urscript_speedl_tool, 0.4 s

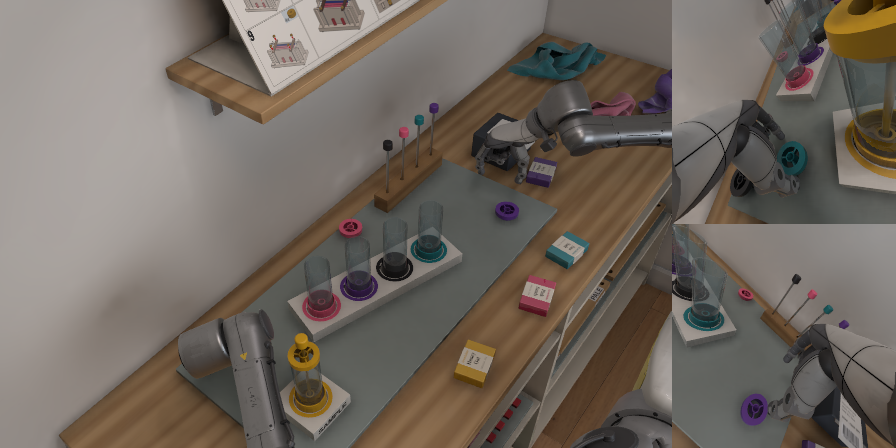R 308 949 1124, 0 100 0, -87 0 49, 45, tips 12 9 134, 16 93 136, 7 47 80, -11 43 71. L -217 1038 703, 0 100 0, -17 0 -99, 42, tips 12 -10 134, 16 -90 136, 7 -47 80, -11 -43 71. Base. Camera 1084, -4 69 72, 100 6 0

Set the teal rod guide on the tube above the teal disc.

speedl(in_tool([0.000, 0.000, 0.000, 0.00, 0.00, 0.00]), a=5) # right
rq_move(145) # right
set_thumb([0.000, 0.000, 0.000]) # right
set_index([0.000, 0.000, 0.000]) # right
set_middle([0.000, 0.000, 0.000]) # right
set_ring([0.000, 0.000, 0.000]) # right
speedl(in_tool([-0.001, 0.000, 0.026, 0.00, 0.00, 0.00]), a=5) # left
rq_move(171) # left
set_thumb([0.001, -0.005, 0.000]) # left
set_index([0.000, 0.015, 0.000]) # left
set_middle([0.000, 0.000, 0.000]) # left
set_ring([0.000, 0.000, 0.000]) # left
set_base([0.000, 0.000, 0.000])
